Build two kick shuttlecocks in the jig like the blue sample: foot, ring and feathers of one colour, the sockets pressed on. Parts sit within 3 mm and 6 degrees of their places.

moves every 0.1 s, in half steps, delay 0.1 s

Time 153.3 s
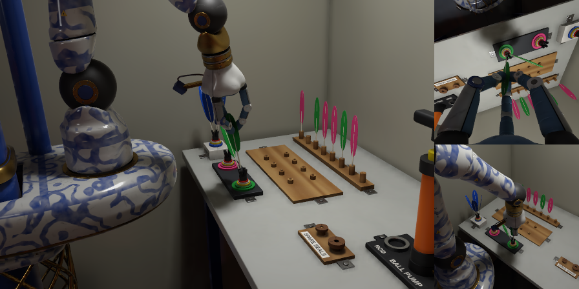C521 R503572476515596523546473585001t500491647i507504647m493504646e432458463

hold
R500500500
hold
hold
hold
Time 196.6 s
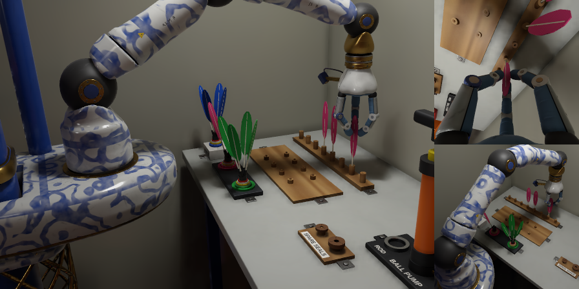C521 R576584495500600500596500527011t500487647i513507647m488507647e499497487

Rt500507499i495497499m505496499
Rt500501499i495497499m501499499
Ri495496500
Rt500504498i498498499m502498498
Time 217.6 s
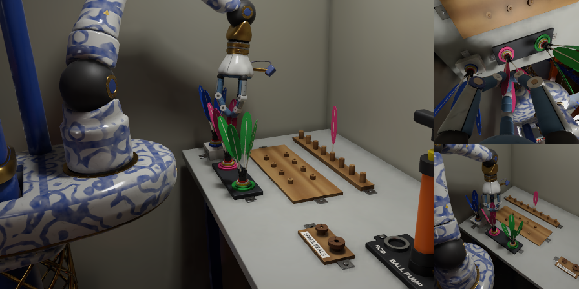C521 R504577524486597480453476415001t500491647i507505647m493505647e449474510

R506470507
R512466507
R520468510498502499500
R541480516498504499500
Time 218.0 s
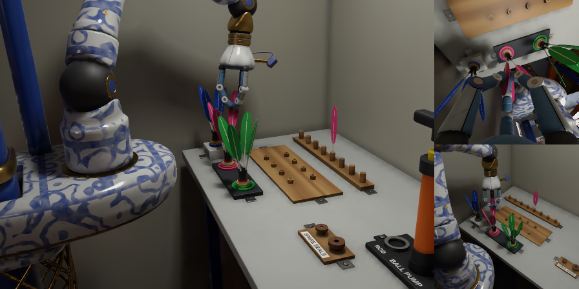C521 R506571525486597480453476415001t500491647i507505647m493505647e448473509

R561494519498506499500
R573502521500506500500
R570502518501506498500
R553502513499506497500
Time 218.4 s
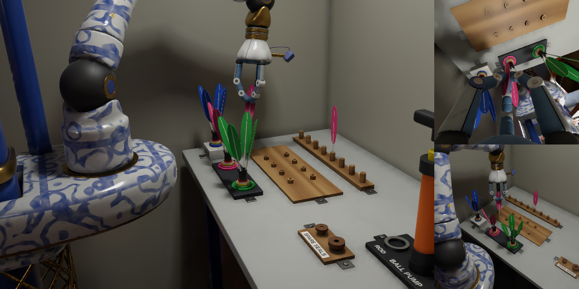C521 R518570530486597479449475418001t500491647i507505647m493505647e455479514

R535500509
R519500507501502498500
R510500502
hold
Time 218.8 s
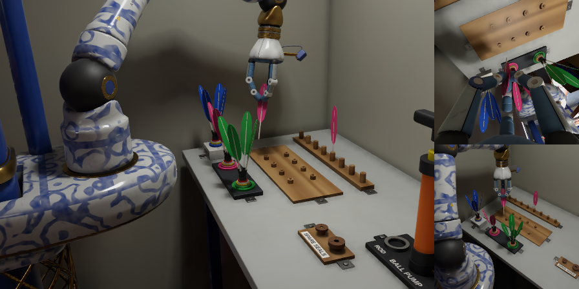C521 R525570532486597479447475419001t500491647i507505647m493505647e462484517

hold
hold
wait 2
R492498499
R481500495
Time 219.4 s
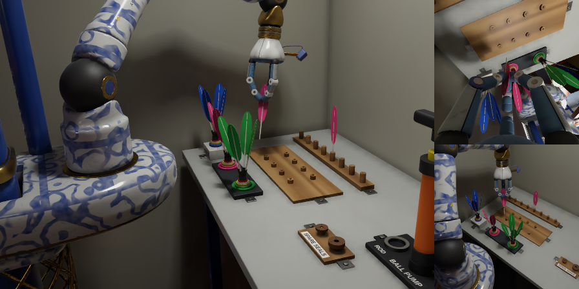C521 R525570531486597479447475419001t500491647i507505647m493505647e462484517

R464500488503498499500
R451500484
R442498483502498501500
R441500482500496500500
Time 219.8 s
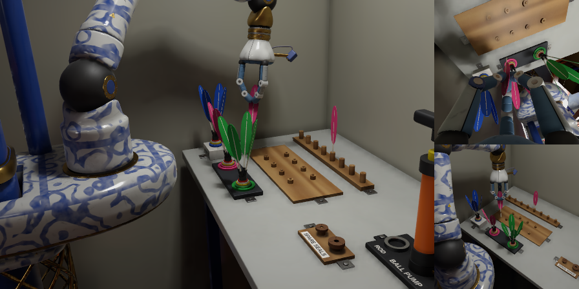C521 R517570529487597481447477418001t500491647i507505647m493505647e456479514

R442502483500496500500
R446502484502498501500
R464508488
R483512494
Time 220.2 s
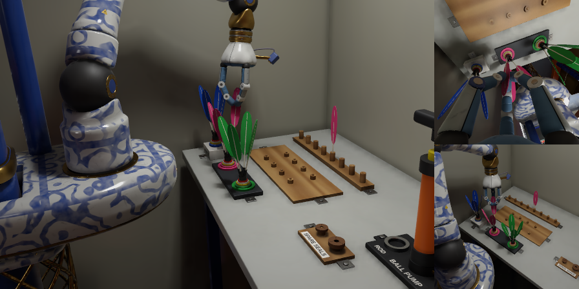C521 R506570525488598482449478417001t500491647i507505647m493505647e448472508

R495510496
hold
hold
hold
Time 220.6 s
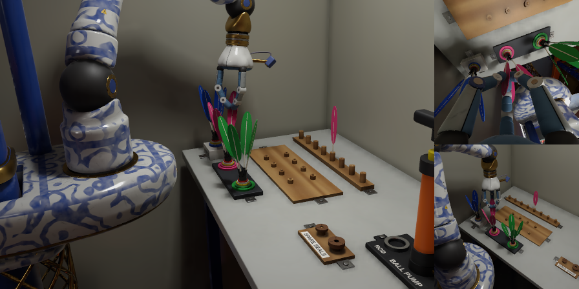C521 R504572524488597481449478417001t500491647i507505647m493505647e447472507

hold
R500500500
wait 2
R500502500
R500504500
R500504500
R501504498
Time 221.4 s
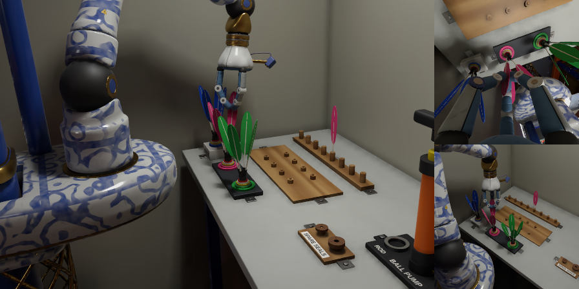C521 R504573525487597481449478417001t500491647i507505647m493505647e447472508

R501504498
R498504499
R498506499500498500500
R499508497
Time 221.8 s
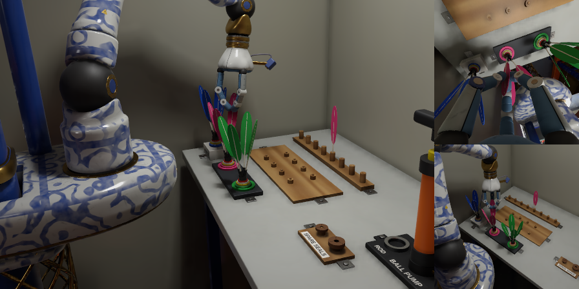C521 R504574524487597481449478417001t500491647i507505647m493505647e448472508

R499512497498500499500
R498512499498500499500
R498512499
R501510498
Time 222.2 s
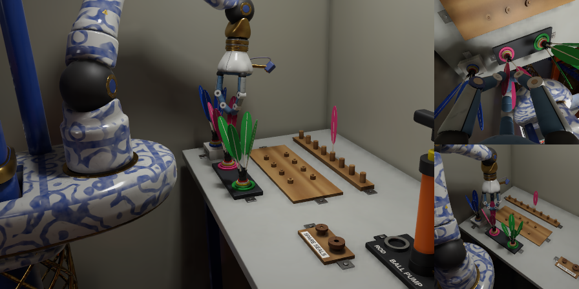C521 R504576524488597480450477417001t500491647i507505647m493505647e448473509

R501506498497500501500
R500504500
R500502500500500500500
R500500500
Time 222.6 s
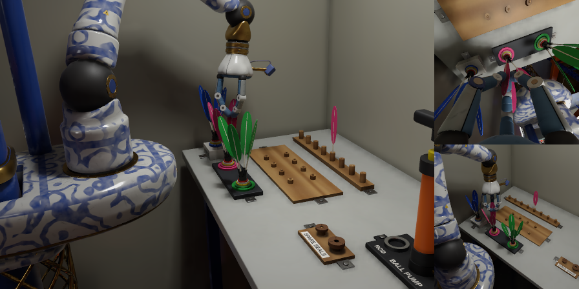C521 R504578524487597479450476417001t500491647i507505647m493505647e448474510

hold
hold
R500496500
R502490501
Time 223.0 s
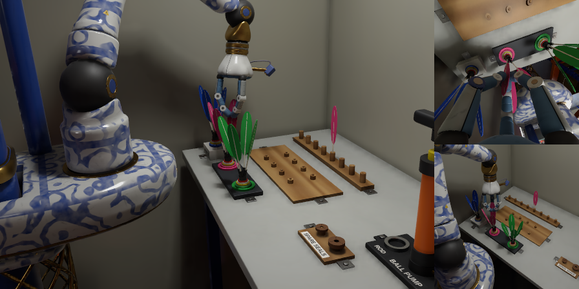C521 R504578524488597480450476417001t500491647i507505647m493505647e448474510

R503480503
R504470506
R512468509
R523470513
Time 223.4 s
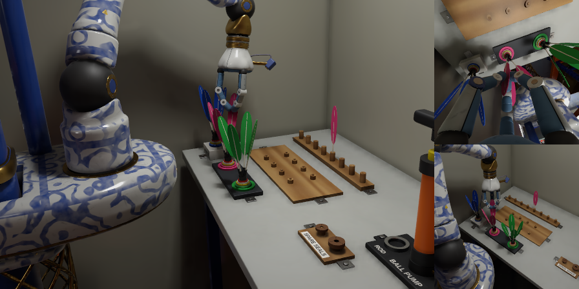C521 R505573525488597480450476417001t500491647i507505647m493505647e448473509

R545482517500502500500
R561494519500504500500
R571502521497504501500
R570502518498504499500
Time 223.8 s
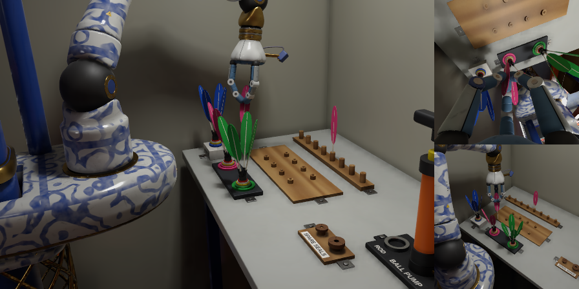C521 R515570529487597480449476418001t500491647i507505647m493505647e452476512

R555502514
R533500508500502500500
R518498504
R510500502
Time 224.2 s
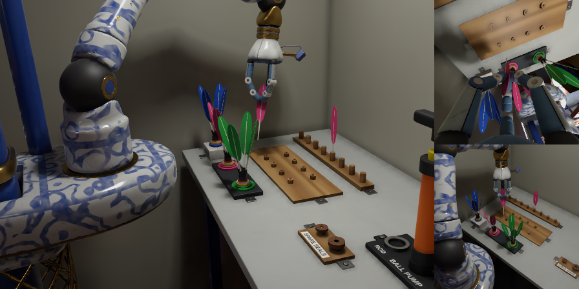C521 R525570531486597479447475419001t500491647i507505647m493505647e461483517

R504500501503500499500
hold
hold
hold
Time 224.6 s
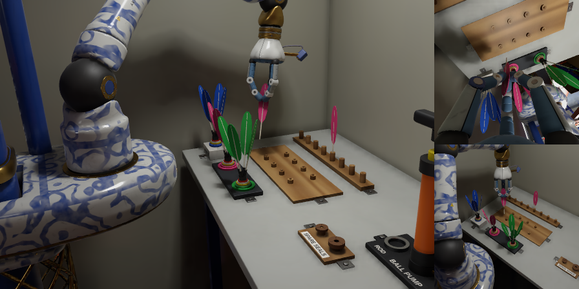C521 R526570532487597480447476419001t500491647i507505647m493505647e462484517

hold
R491500496
R479500492
R462500488500498500500e468480494
R450500485501496498500
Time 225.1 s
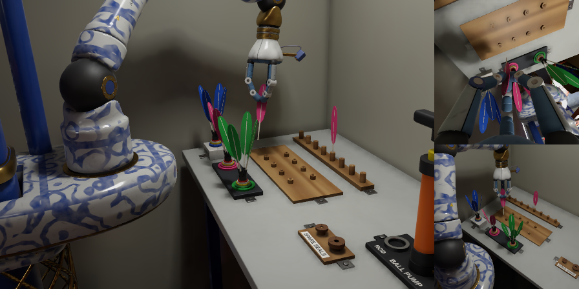C521 R524570531487597480447476419001t500491647i507505647m493505647e460482516

R442502484501496498500
R441502482502496501500
R441502482502496501500
R445504481500496500500
